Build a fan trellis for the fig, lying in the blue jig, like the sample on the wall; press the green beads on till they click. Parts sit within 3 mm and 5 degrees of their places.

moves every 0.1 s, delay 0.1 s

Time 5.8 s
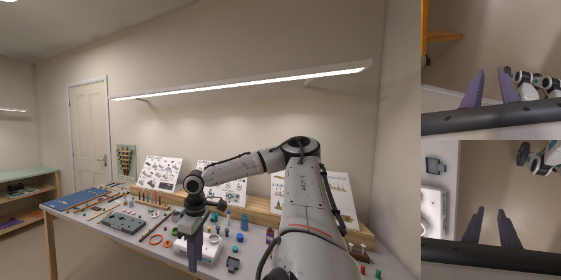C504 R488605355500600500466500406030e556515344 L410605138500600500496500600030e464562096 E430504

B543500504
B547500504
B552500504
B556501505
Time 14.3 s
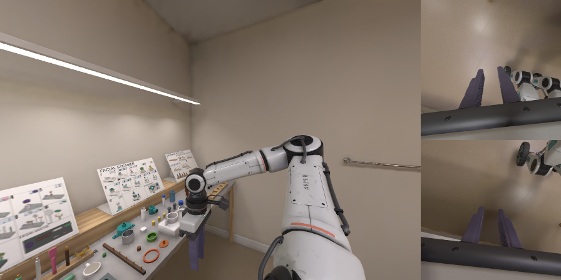C507 R499604355500600500458500409030e568514337 L402604146500600500505500600030e455561098 E435507

E615576
E635588
E642593
E636589
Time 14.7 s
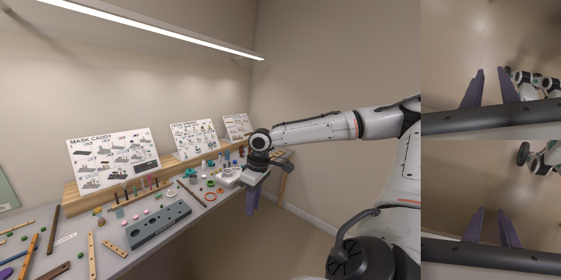C525 R555597343500600500422500438030e610507296 L376597199500600500549500587030e401554133 E461525

E617577
E588558
E553534
hold
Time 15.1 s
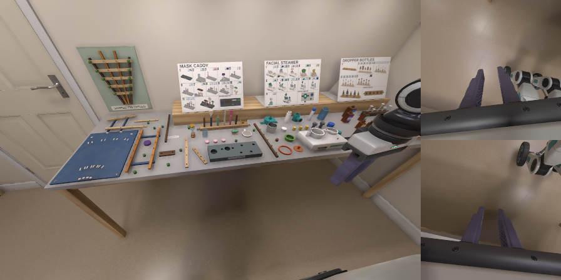C543 R603591306500600500402500482030e629501239 L377591264500600500584500554030e368547193 E490543

hold
hold
hold
hold
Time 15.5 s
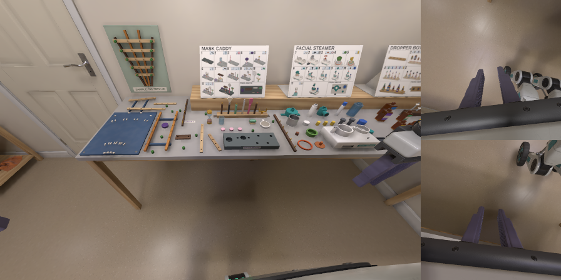C545 R607590300500600500401500488030e629500232 L379590271500600500587500549030e366547201 E493545

hold
B500500501
B504500508
B511500520
L499501500 B518501535
R499500502 B525501548
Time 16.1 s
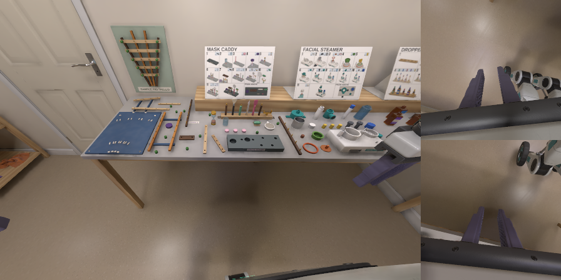C545 R607590300500600500401500488030e629500232 L379590271500600500587500549030e366547201 E493545

B530501559
R499500501 L500500500 B534502566
R499501501 B536503570
B537503571
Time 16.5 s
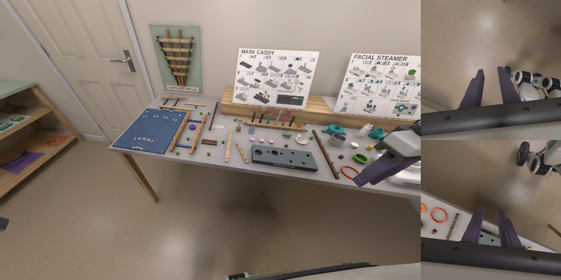C545 R607590301500600500401500488030e629500232 L379590271500600500587500549030e366547201 E493545

B536502570
B533502565
B528502557
B523501546
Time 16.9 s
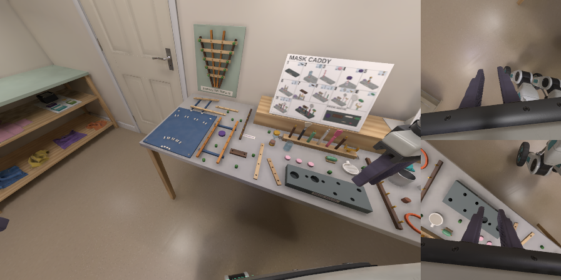C545 R607590300500600499401500488030e629500232 L379590270500600500587500549030e366547200 E493545

B517500534
R501500499 B510500519
L501500500 B505500505
R501499498 L500500500 B510500494
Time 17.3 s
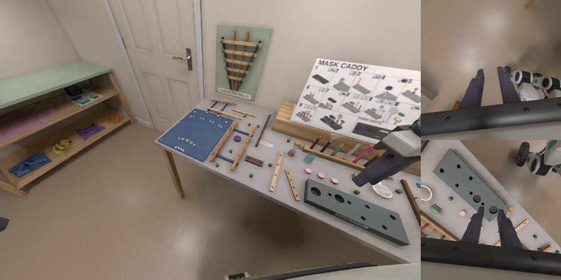C545 R607590300500600500401500488030e629500233 L379590271500600500587500549030e366547201 E493545

B522500486
B536499478
L500501503 B547499472
R501501501 L501500502 B555499468
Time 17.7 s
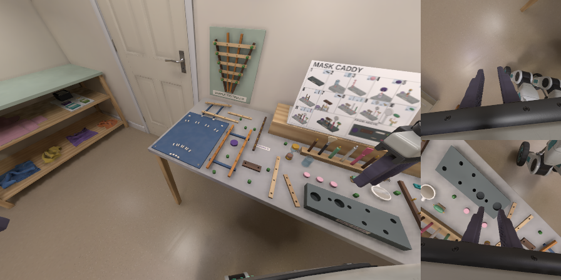C545 R607590300500600500401500488030e629500232 L379590271500600500587500549030e366547201 E493545

B560498465
B562498463
B560498463
B556498466
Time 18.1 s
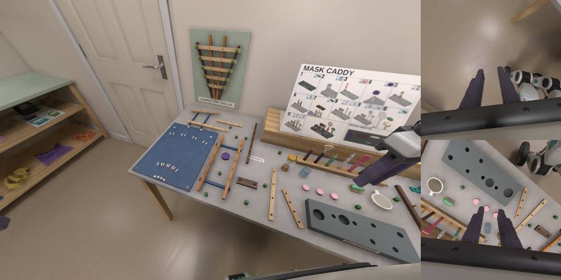C545 R607590300500600500401500488030e629500231 L379590271500600500587500549030e366546201 E493545

B549498470
B539499476
B527499483
B514500491
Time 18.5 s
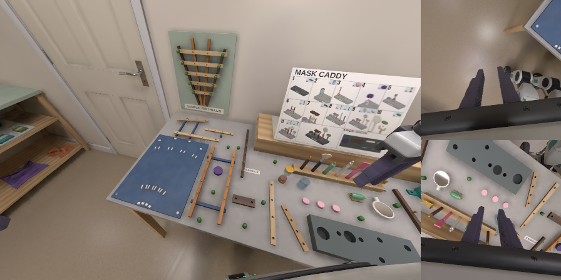C545 R607590300500600500401500488030e629500231 L379590271500600499587500549030e366546201 E493545

L500499498
R499499499
hold
hold
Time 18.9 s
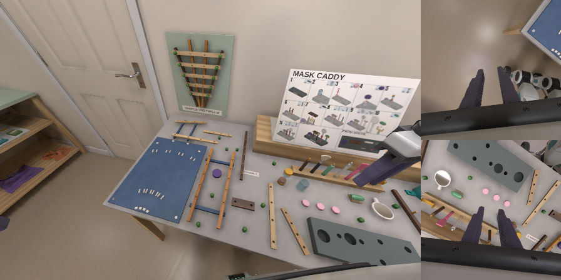C545 R607590300500600500401500488030e629500232 L379590271500600500587500549030e366547202 E493545

hold
hold
hold
R510504496
R521508491500502500500
